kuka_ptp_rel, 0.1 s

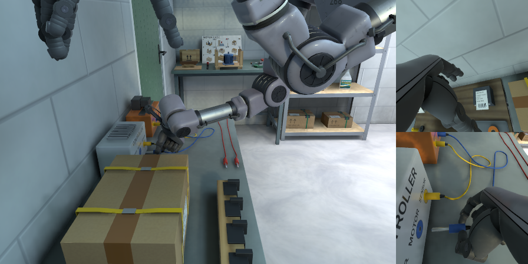R joints 7 3 76 -26 -85 150, 450 -403 37, 48 -11 -87, -69 -66 -30, 2, tips 13 34 108, 22 56 109, 5 45 63, -12 43 55, -28 40 51. L joints 51 -20 97 -21 -110 -2, 603 156 473, 0 0 -100, -100 0 0, 96, tips 15 12 123, 26 -105 124, 5 -106 125, -16 -106 122, -40 -102 103. Torso joints 583. Base. Camera 640 465 498, -34 -85 -40, -93 38 -2

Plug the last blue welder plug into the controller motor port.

R: PTP_REL {A1 0.82, A2 0.22, A3 -1.07, A4 0.23, A5 0.05, A6 0.31}
R: GRIP(0.0)
